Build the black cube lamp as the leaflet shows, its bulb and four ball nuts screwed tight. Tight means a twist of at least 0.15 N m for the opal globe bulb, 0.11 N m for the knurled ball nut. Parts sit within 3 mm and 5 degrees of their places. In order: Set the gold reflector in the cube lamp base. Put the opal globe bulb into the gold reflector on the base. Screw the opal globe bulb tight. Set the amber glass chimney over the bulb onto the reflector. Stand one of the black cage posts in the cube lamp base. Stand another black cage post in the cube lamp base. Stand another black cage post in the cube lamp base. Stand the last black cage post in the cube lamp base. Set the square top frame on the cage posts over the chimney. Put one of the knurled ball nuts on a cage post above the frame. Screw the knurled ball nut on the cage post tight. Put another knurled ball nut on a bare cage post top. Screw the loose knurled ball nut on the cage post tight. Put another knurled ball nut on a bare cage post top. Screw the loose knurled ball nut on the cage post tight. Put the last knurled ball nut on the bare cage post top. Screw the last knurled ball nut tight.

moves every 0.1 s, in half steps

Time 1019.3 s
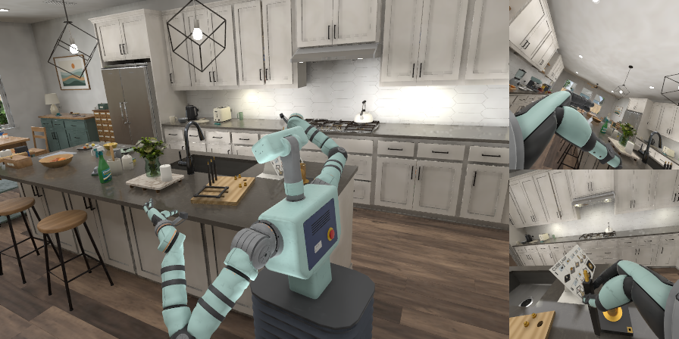C517 R539598713440562551564500576000t513532604i514552605m505538553e593609629 L413616522507506600590542491081t513510603i518411604m503411605e444673425

B446486507
B450487506
B455488506
B459489505
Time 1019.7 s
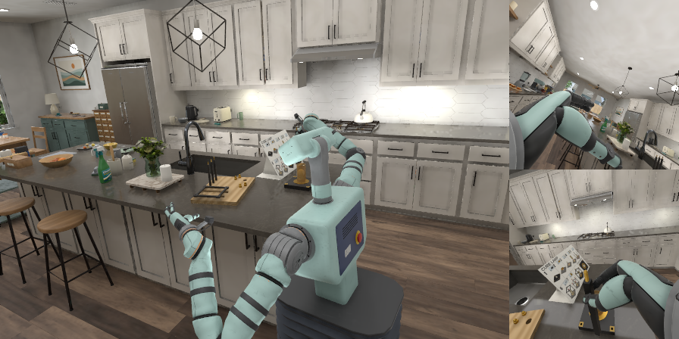C517 R556598705439562550563500578000t513532604i514552605m505538553e612609621 L433616512505506600590542493081t513510603i518411604m503411605e467673415

B464491504
B470492504
B475494504
B481495503
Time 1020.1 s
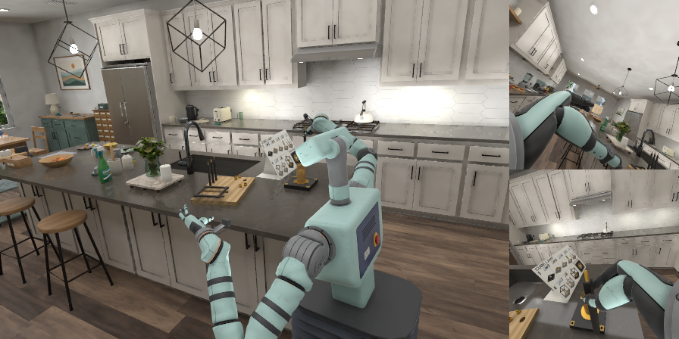C517 R566598700438562549562500578000t513532604i514552605m505538553e624609617 L445616505504506600591542494081t513510603i518411604m503411605e481673409

B487496502
B492498501
B497498501
B501491503
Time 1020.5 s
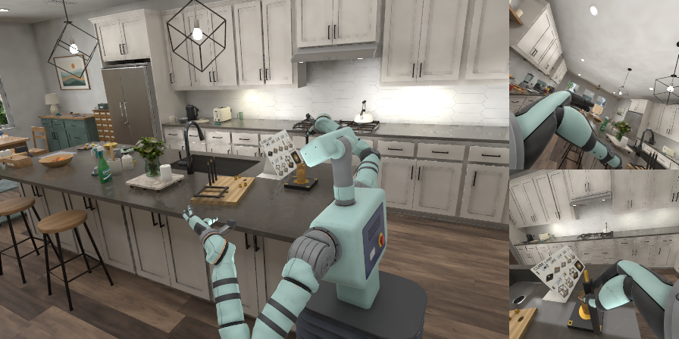C517 R567598700438562549562500579000t513532604i514552605m505538553e627609616 L448616504504506600591542494081t513510603i518411604m503411605e485673407

Rt502509497i501490497 B503479506
B504467510
B505456513
B507447516
